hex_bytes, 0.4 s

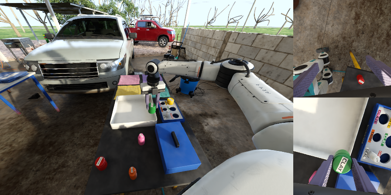R 34 424 463, 0 100 -1, 97 0 22, 48. L -401 236 -21, 0 100 0, -48 0 88, 128. Base. Head -29 37. Camera 574, 0 61 80, 100 0 0

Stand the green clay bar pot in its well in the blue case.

94DB9D80081780888FAD6800800800800800800000800800800800800
